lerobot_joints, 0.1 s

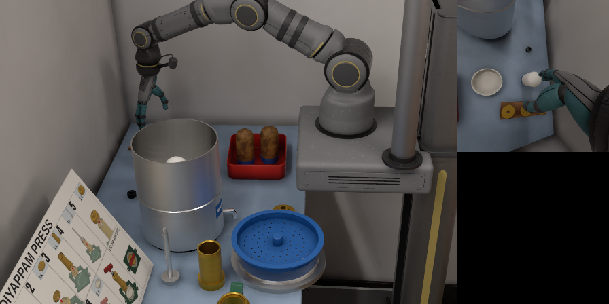R joints 9 54 -8 62 12 62 -61, 551 -123 913, -41 -36 -84, 63 56 -54, 71, tips 13 29 104, 20 111 91, 3 115 97. Torso joints 583. Base. Camera 142 1476 1780, 12 -84 -53, -99 -11 -5
{"j1.pos": 9.3, "j2.pos": 53.7, "j3.pos": -8.1, "j4.pos": 62.4, "j5.pos": 11.6, "j6.pos": 62.4, "j7.pos": -60.8, "grip.pos": 88, "thumb_x.pos": 12.9, "thumb_y.pos": 29.4, "thumb_z.pos": 104.0, "index_x.pos": 20.4, "index_y.pos": 111.2, "index_z.pos": 90.8, "middle_x.pos": 3.0, "middle_y.pos": 114.6, "middle_z.pos": 97.1, "t1.pos": 582.5, "forward.pos": 0.0, "left.pos": 0.0, "turn_left.pos": 0.0}

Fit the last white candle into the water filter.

{"j1.pos": 7.2, "j2.pos": 59.4, "j3.pos": -9.3, "j4.pos": 52.5, "j5.pos": 11.9, "j6.pos": 66.1, "j7.pos": -52.4, "grip.pos": 88, "thumb_x.pos": 12.9, "thumb_y.pos": 29.2, "thumb_z.pos": 104.0, "index_x.pos": 20.7, "index_y.pos": 111.8, "index_z.pos": 91.0, "middle_x.pos": 3.0, "middle_y.pos": 114.7, "middle_z.pos": 97.0, "t1.pos": 582.6, "forward.pos": -0.1, "left.pos": 0.2, "turn_left.pos": 0.0}
